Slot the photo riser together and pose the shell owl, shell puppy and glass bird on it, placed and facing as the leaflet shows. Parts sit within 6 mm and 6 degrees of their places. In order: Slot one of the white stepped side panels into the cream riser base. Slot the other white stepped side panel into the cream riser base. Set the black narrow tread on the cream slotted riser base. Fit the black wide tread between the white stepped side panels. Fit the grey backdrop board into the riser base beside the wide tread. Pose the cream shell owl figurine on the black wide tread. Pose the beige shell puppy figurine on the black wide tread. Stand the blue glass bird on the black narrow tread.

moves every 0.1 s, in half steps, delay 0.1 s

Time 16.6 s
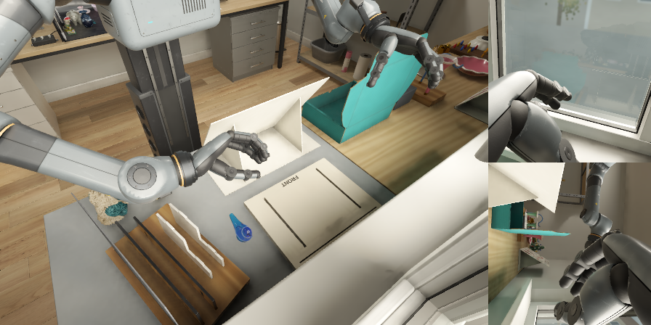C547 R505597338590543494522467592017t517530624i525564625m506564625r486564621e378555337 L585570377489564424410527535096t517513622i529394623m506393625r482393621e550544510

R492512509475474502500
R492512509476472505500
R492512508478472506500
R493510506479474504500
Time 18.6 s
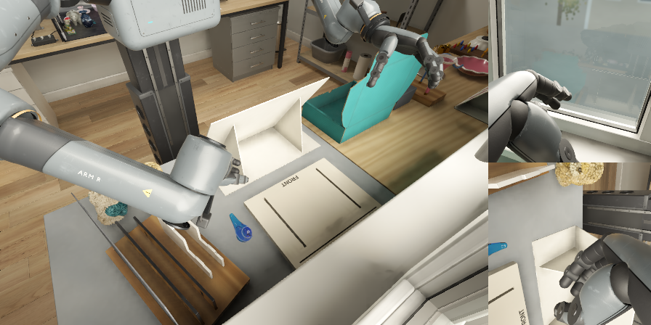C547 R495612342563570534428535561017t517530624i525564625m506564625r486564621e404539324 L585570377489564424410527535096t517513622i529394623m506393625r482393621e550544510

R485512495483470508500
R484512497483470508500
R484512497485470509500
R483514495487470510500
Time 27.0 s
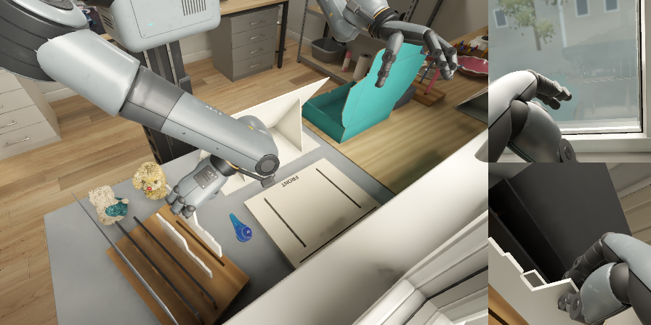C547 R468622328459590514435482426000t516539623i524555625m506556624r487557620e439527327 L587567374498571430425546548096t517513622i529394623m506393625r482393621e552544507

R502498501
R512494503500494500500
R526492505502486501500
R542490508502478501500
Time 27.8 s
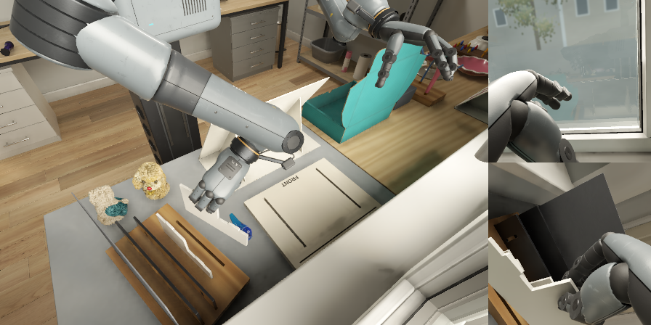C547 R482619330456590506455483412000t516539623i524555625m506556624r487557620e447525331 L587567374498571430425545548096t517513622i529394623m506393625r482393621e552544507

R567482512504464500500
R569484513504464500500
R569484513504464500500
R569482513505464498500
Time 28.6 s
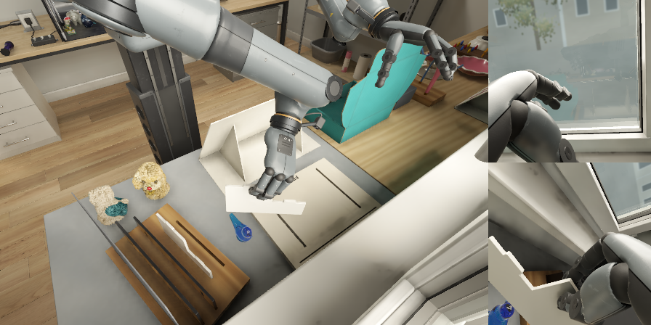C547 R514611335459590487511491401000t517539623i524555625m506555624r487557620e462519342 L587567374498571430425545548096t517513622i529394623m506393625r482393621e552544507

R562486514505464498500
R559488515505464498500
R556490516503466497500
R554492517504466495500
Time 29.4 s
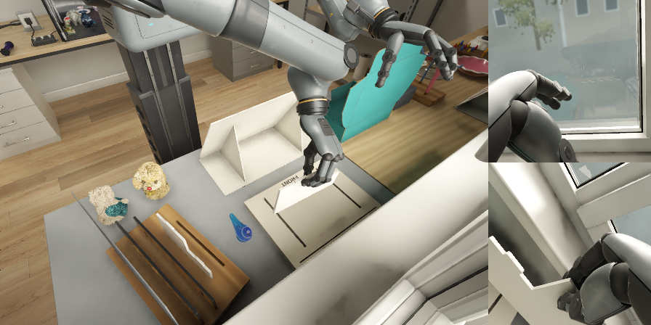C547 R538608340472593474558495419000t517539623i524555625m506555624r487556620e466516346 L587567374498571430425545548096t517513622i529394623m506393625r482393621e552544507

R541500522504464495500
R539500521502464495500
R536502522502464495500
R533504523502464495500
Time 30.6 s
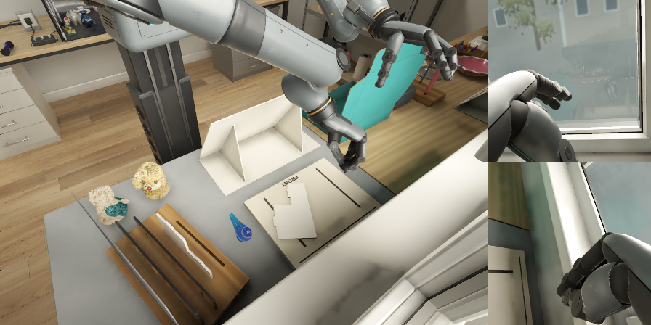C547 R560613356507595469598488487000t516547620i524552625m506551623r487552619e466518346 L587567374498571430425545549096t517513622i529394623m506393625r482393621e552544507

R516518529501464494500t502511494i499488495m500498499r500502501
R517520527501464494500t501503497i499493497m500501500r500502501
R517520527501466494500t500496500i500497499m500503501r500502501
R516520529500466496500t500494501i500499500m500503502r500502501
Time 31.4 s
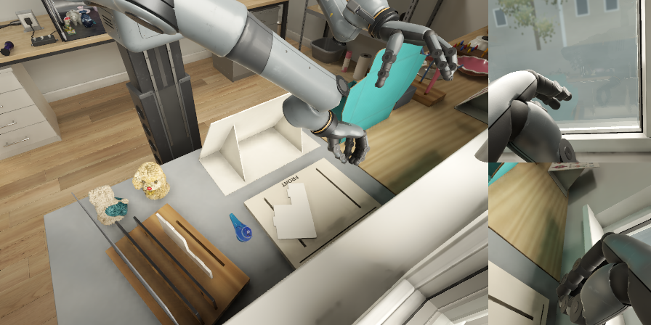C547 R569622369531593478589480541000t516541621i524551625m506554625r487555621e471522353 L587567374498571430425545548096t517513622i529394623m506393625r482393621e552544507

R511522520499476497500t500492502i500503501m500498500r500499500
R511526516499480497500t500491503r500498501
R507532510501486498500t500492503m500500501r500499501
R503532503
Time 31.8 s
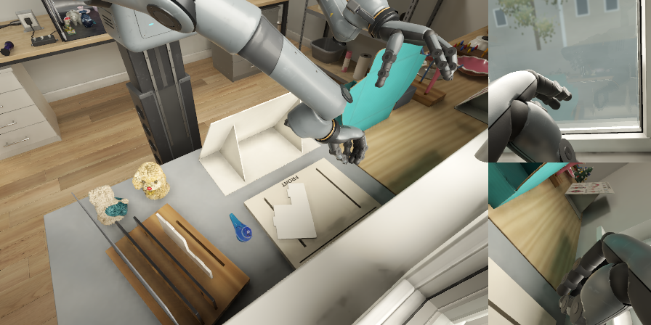C547 R571627373535592483582480554000t515538622i524553625m506552625r487553621e475524359 L587567375498571430425545548096t517513622i529394623m506393625r482393621e552544507

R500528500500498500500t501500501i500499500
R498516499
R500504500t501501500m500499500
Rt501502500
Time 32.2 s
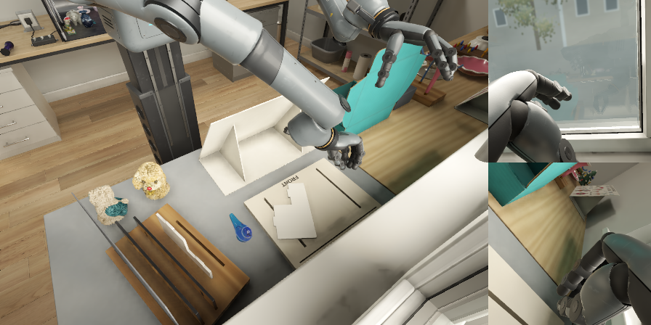C547 R571632373535592483581479555000t516537623i524553626m506552625r487552621e476530361 L587567374498571430425545549096t517513622i529394623m506393625r482393621e552544507

Rt501502500i500499499
Rt501498501i501508501m500506500r499506500
R498490499t501492501i501513501m500512500r499512500
R497482501t500487501i502516500m500517500r499516500
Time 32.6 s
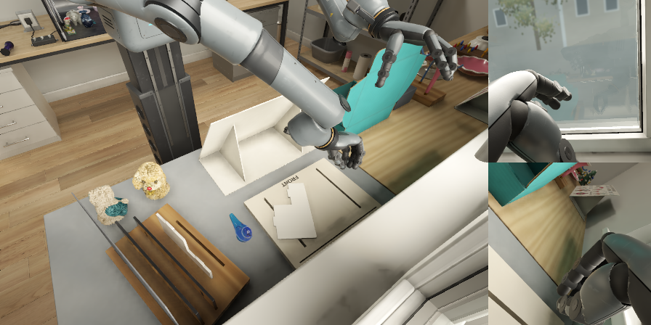C547 R571632373535592483581479555002t517537623i524556626m506554625r487554621e476530361 L587567374498571430425545549096t517513622i529394623m506393625r482393621e552544507

R489490500502504501500t500484500i502515499m500518500r499517500
R478504499503510503500t500482500i502516499m500516500r498517500
R469518502503512503500t500482500i502517500m500518500r498518500
R465528500505514504500t500481500i502518500m500518500r498518500
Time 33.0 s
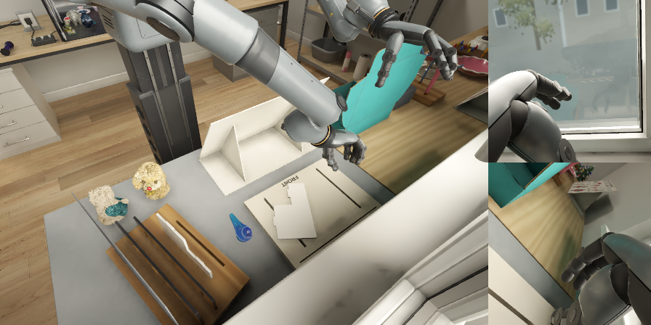C547 R568631373533593483583480551041t517518624i526576625m506575625r485576621e474528358 L587567375498571430425545548096t517513622i529394623m506393625r482393621e552544507

R463536499505516504500t500486500i501513500m500514500r499514500
R461538500505516502500
R459538499507516505500r500503500
R458534497508518506500
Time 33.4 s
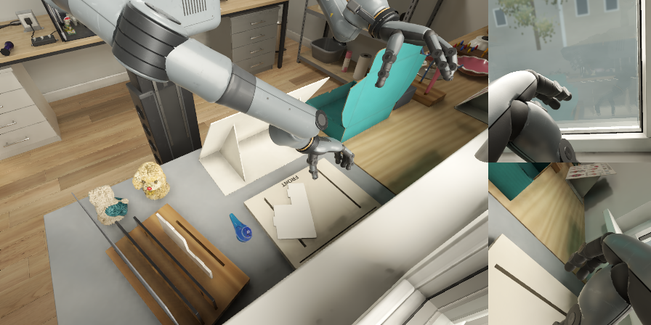C547 R559639373528594483590481540073t517502624i528591625m506592625r483592621e465539347 L587567374498571430425545549096t517513622i529394623m506393625r482393621e552544507

R460528496508518506500e454548475
R464524493508518508500e462534481
R468516493509516510500e475516487
R472510490510514511500
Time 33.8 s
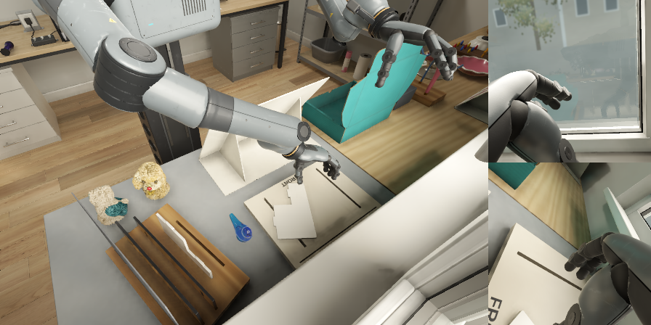C547 R550645372519597486596484525074t517501624i528591625m506592625r483592621e454549342 L587567374498571430425545549096t517513622i529394623m506393625r482393621e552544507

R474502489510514511500
R478498490509514510500
R481496489509512510500
R483494488509510508500
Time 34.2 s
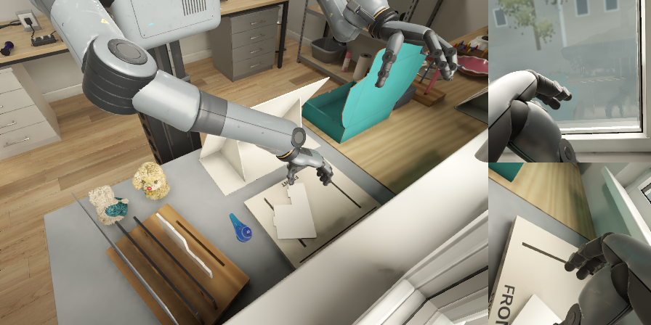C547 R545645370512599491598490515074t517501624i528591625m506592625r483592621e452548340 L587567374498571430425545549096t517513622i529394623m506393625r482393621e551544507

R485492489508510508500
R487494490507510510500
R488496493505508509500
R488498493506508507500
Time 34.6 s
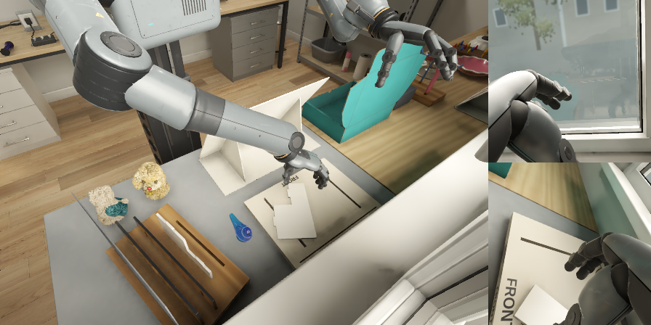C547 R542644367504600497600496507074t517501624i528591625m506592625r483592621e451544337 L587567374498571430425545549096t517513622i529394623m506393625r482393621e551544507

R490498493506508507500
R492500494505506504500
R493506495
R496512498501502503500
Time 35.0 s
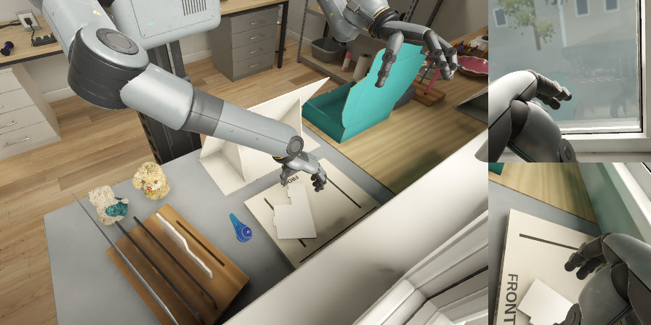C547 R540645366501600500600499502074t517501624i528591625m506592625r483592621e450544337 L587567374498571430425545549096t517513622i529394623m506393625r482393621e551544507

R498508499
R500502500
hold
hold
R503516499499498497500
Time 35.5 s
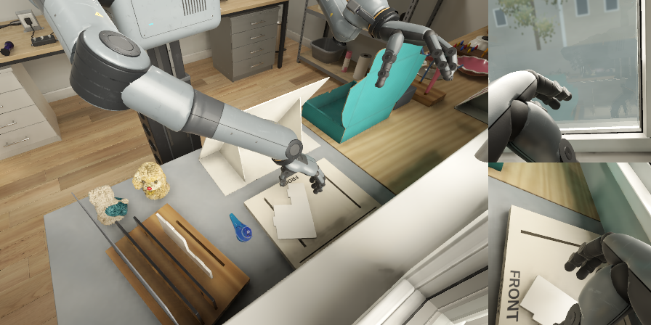C547 R539646366500600500600500502074t517501624i528591625m506592625r483592621e451544337 L587567374498571430425545548096t517513622i529394623m506393625r482393621e551544507

R505534498500496496500
R504540500
R503536499
R500528500
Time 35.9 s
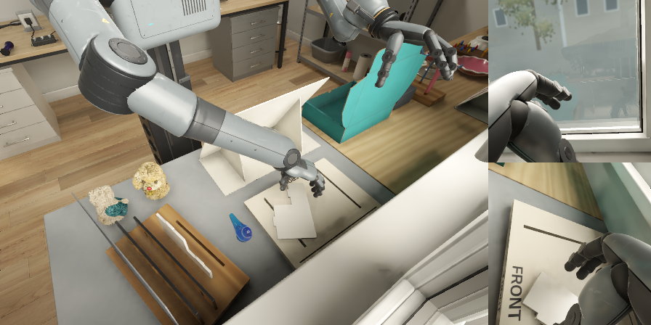C547 R540651366501600500600499503074t517501624i528591625m506592625r483592621e452548340 L587567374498571430425545549096t517513622i529394623m506393625r482393621e552544507

R498522499
hold
hold
hold
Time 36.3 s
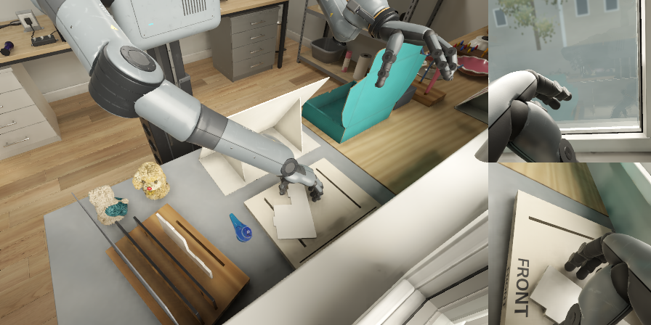C547 R540656366502600500600498503074t517501624i528591625m506592625r483592621e453551342 L587567374498571430425545549096t517513622i529394623m506393625r482393621e552544507

Rt500504500i500497500m500495500r500496500
hold
Rm500495500r500496500
Rt500504500i500497500m500495500r500495500
Rm500495500r500495500
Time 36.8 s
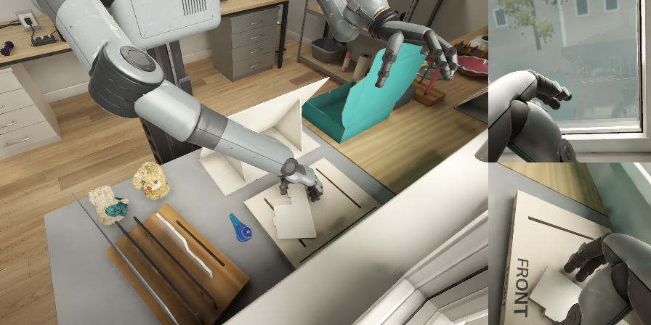C547 R540656366502600500600498503067t517505624i527589625m506587625r484588621e453551342 L587567374498571430425545549096t517513622i529394623m506393625r482393621e551544507

Rt500504500i500497500m500495500r500495500
Rt500504500i500497500m500495500r500495500
Ri500497500m500495500r500495500
Rt500504500i500497500m500495500r500495500
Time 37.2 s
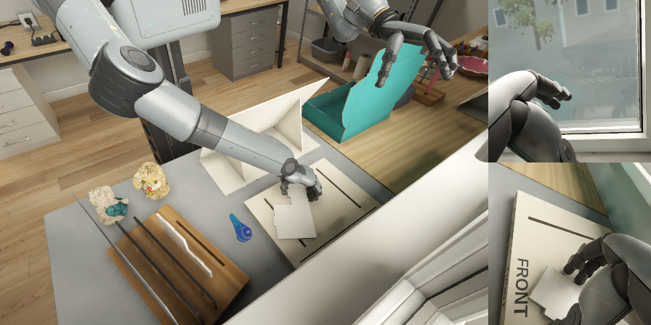C547 R540656366502600500600498503058t517509624i527585625m506581625r484583621e453551342 L587567374498571430425545549096t517513622i529394623m506393625r482393621e551544507

Rt500504500i500496500m500495500r500495500
Rt500504500i500496500m500499500r500495500
Rt500499500i500496500r500495500
R500502500i500495500r500495500
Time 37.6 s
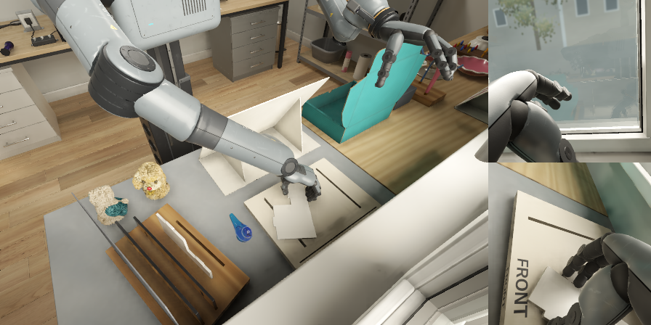C547 R540656366502600500600498503051t517512624i527581625m506578625r485576621e453551342 L587567374498571430425545548096t517513622i529394623m506393625r482393621e551544507

Ri500495500r500495500
Ri499494500r500495500
Rt500504500i500499500m500499500r500499500
Rt500509499i500498499m500498499r500501500
Rt501510499i500499499
Ri500497499m500497499r500499500
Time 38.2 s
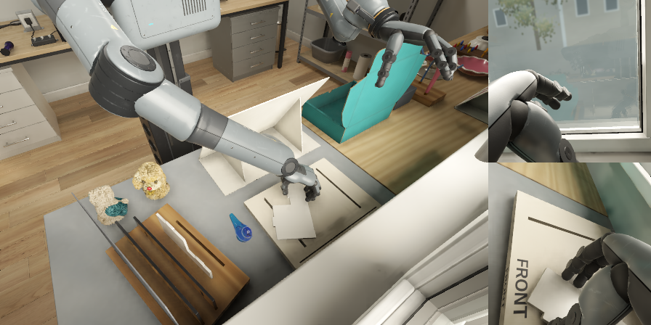C547 R540656366502600500600498503050t517511624i526576625m506577625r485572621e453551342 L587567375498571430425545548096t517513622i529394623m506393625r482393621e551544507

Rt500507500i500496500m500497500r500497500
Rt500507500i500495500
Rt500508500m500497500
Rt501510499i500494499m500496500r500498500
Rt501511499i500494499m500496500e507492503
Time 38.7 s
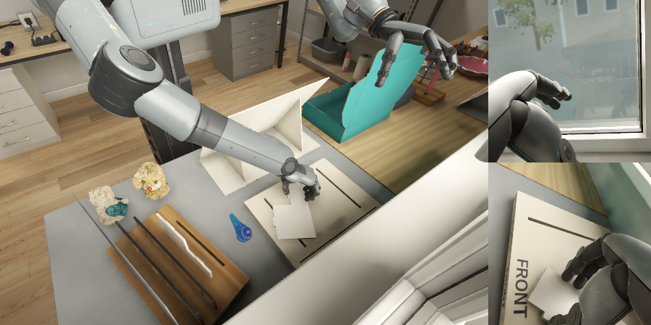C547 R540656366502600500600498503041t516516623i526573625m506575624r485570621e453551342 L587567375498571430425545548096t517513622i529394623m506393625r482393621e551544507

Re525476509
Re537462516
Rm500496499e540464519
Re534468522
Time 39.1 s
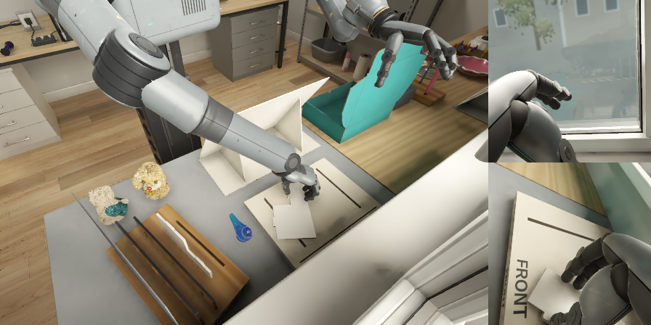C547 R540655366502600500600498503040t516517624i526572624m506574625r486568621e460544344 L587567375498571430425546548096t517513622i529394623m506393625r482393621e552544507

R499504497e532472523
Re527474523
Re525480522
R497504501500496500500t501508499i500497499r500501500
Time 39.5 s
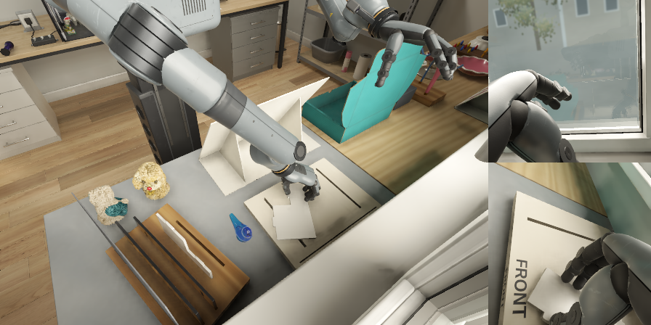C547 R540656366502600500600498503040t516517624i526572624m506574625r486568621e466538349 L587567375498571430425545548096t517513622i529394623m506393625r482393621e551544507

R491504505498492499500t501505500i500499500m500498500r500504500
R485504509500488500500t500503500i500502500m500500499r499506500
R480504511500484500500t500502500
R478504516500478500500i500502500m500499499
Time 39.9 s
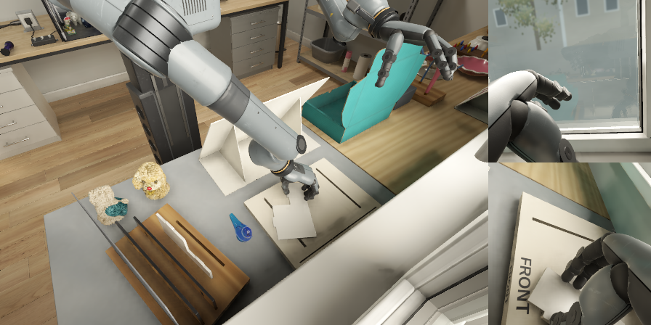C547 R539655367502600500599498510040t517518624i526574625m506576625r485573621e466536348 L587567374498571430425545549096t517513622i529394623m506393625r482393621e552544507

R473504517500474500500
R470504518500472500500m500497500
R470506518502472501500t501501500
R468506519502472501500
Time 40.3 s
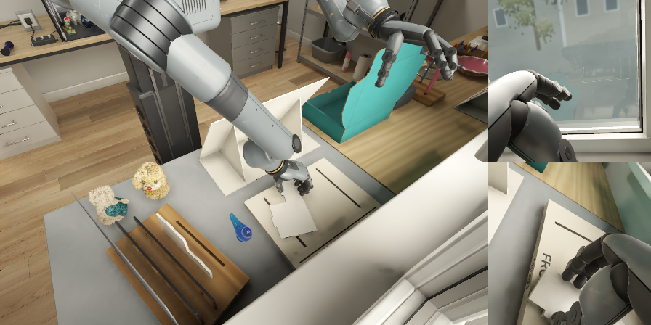C547 R534656370502600499597498526040t516519623i526575624m506577625r485574621e466534348 L587567375498571430425545548096t517513622i529394623m506393625r482393621e552544507

R466504518500472500500m500496499
R467506516500470500500
R468506514502470501500
R467506516501470503500m500495499
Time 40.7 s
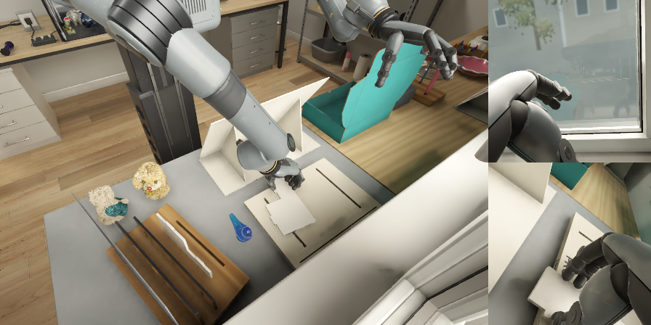C547 R528656373502600500589498546041t516519623i526575624m506576625r485574621e467532348 L587567374498571430425545549096t517513622i529394623m506393625r482393621e552544507

R467506516500470500500
R466506513500470500500i500500501m500495499
R467506512502472501500t502502501m500495499
R470504509502474501500m500494499e500500500
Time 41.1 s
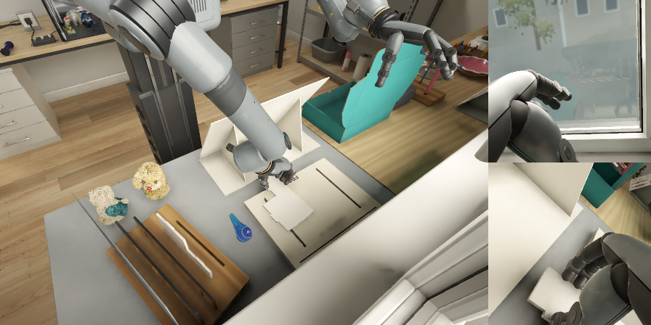C547 R521656376502600500577498564041t516518623i526575625m506576625r485574621e468530349 L587567375498571430425545548096t517513622i529394623m506393625r482393621e552544507

R475504507499476502500t502503500
R480504506500480500500
R482504505502484501500i500500499
R485504504502488501500t501504499m500495498
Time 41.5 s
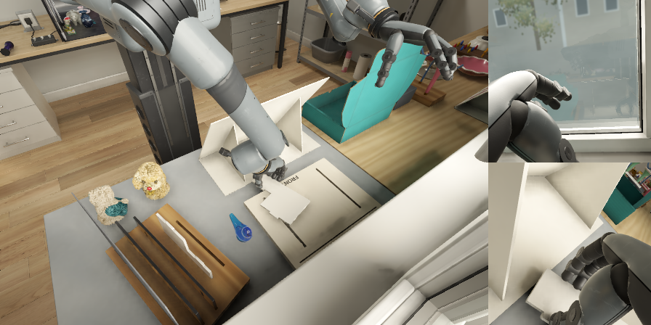C547 R516656378502600500564499577041t517517624i526575625m506575625r485574621e468529350 L587567375498571430425545548096t517513622i529394623m506393625r482393621e551544507

R488502503500490500500t501505499
hold
hold
Rt501506500
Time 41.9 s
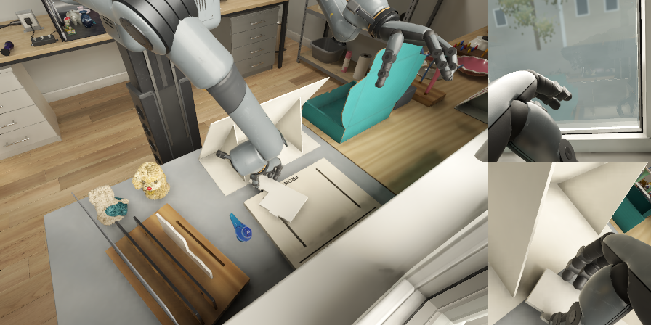C547 R514656378502600500559499581041t517517624i526575624m506575624r485574621e469528350 L587567374498571430425545549096t517513622i529394623m506393625r482393621e551544507

Rt501507500
Rt501504500i500502500m500498499r500503500
R499498502t501498500i501508500m500504499r499509500
R499496502t501490499i501513500m500512499r499514500
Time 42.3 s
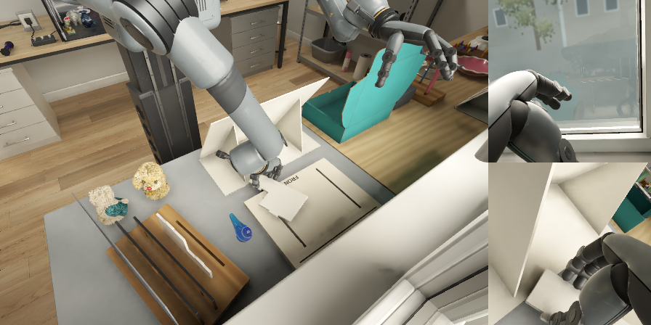C547 R514656378501600500559499581041t517517624i526575624m506575624r485575621e469529350 L587567374498571430425545549096t517513622i529394623m506393625r482393621e551544507

R500496500t500484500i501514500m500518500r499515500
Rt500482499m500513501
Rt500486499
Rt500491499i500502500
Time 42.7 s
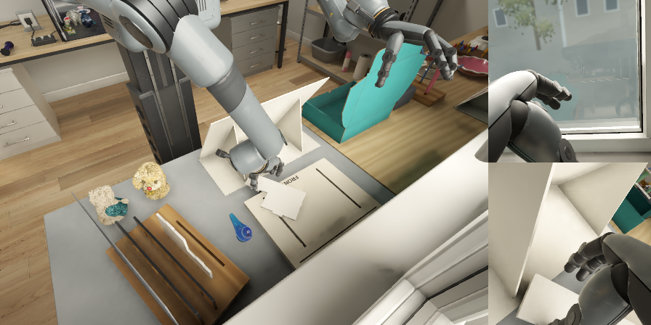C547 R514655379501600500559499581070t517504624i528590625m506591624r483591622e469528350 L587567375498571430425545548096t517513622i529394623m506393625r482393621e551544507

Rt500499500
Rt499504501
hold
hold
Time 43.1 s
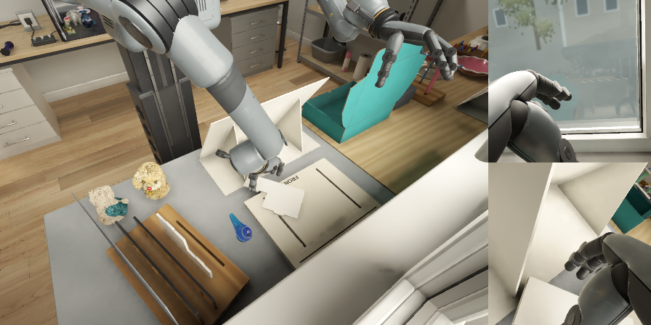C547 R514655379501600500559499581078t517498623i528592625m506592625r483592621e469528350 L587567374498571430425545549096t517513622i529394623m506393625r482393621e551544507

Rt500502500
Rt500502500
hold
hold
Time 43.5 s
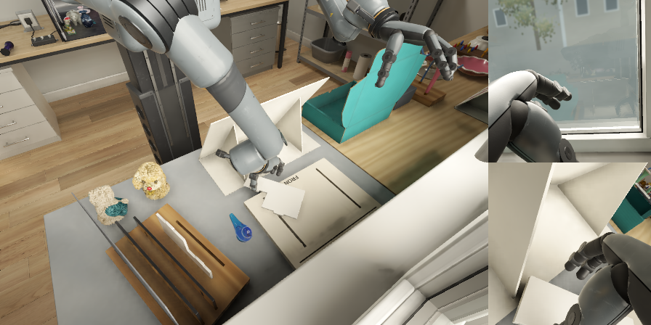C547 R514655379501600500559499581074t517501624i528592625m506592625r483592621e469528350 L587567374498571430425545549096t517513622i529394623m506393625r482393621e551544507

R500496500t500501500
R498492499502498501500
R493492495502494501500
R489496491501488503500t500499500
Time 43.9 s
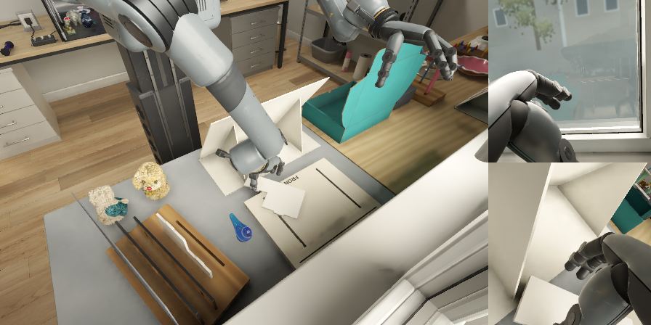C547 R513655379501600501558499581074t517502624i528592625m506592625r483592621e469527350 L587567374498571430425545549096t517513622i529394623m506393625r482393621e551544507

R486500487501486503500
R487504490502488501500
R492512494502492501500
R496520498
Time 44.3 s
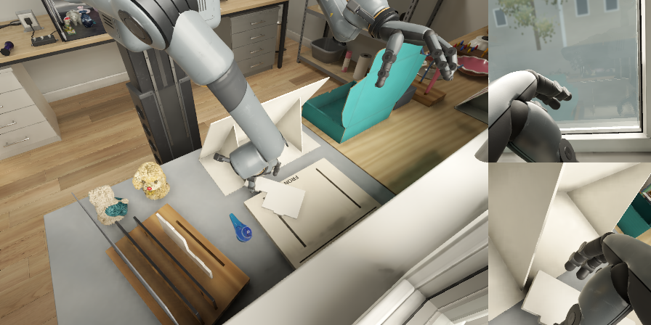C547 R511654376500600502551498586074t517501624i528592625m506592625r483592621e469527350 L587567374498571430425545548096t517513622i529394623m506393625r482393621e551544507

R499522502
R499520502
R500514500
R498510499
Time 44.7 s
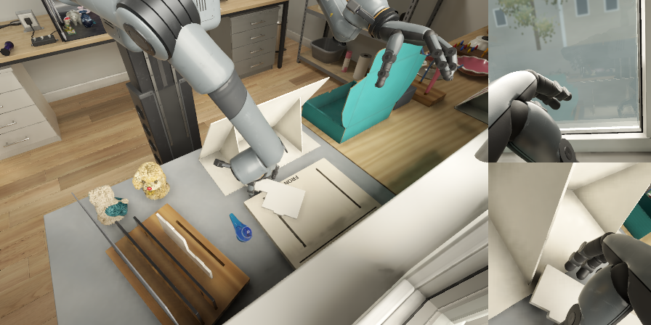C547 R510659376500600503549498587074t517501624i528592625m506592625r483592621e469531351 L587567374498571430425545549096t517513622i529394623m506393625r482393621e551544507

hold
hold
hold
Rt500504500i499495500m500495500r500496500
hold
